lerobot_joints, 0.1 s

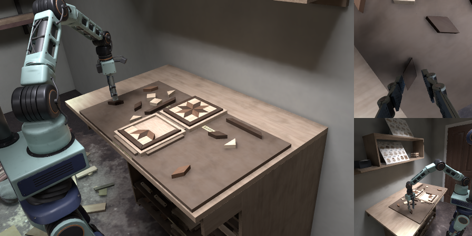R joints -53 50 -14 80 13 53 53, 450 406 71, 0 -2 -100, -30 -95 2, 41. Torso joints 439. Base. Camera -132 -950 736, 49 71 -50, 78 -61 -10
{"j1.pos": -53.3, "j2.pos": 50.0, "j3.pos": -14.3, "j4.pos": 79.7, "j5.pos": 12.6, "j6.pos": 53.0, "j7.pos": 53.4, "grip.pos": 30, "t1.pos": 439.2, "forward.pos": 0.0, "left.pos": 0.0, "turn_left.pos": 0.0}

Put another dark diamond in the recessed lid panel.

{"j1.pos": -53.2, "j2.pos": 50.4, "j3.pos": -14.0, "j4.pos": 79.0, "j5.pos": 13.1, "j6.pos": 52.6, "j7.pos": 53.7, "grip.pos": 30, "t1.pos": 439.2, "forward.pos": 0.1, "left.pos": 0.1, "turn_left.pos": 0.0}
